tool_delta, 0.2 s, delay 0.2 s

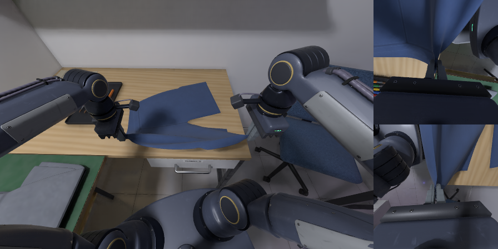R 201 358 237, 0 100 1, -10 -1 100, 4. L -237 422 276, 0 100 0, 9 0 -100, 6. Base. Head -17 52. Camera 1337, 0 79 62, 100 0 0

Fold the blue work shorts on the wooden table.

R500497496500500500496 L500504497499500500498
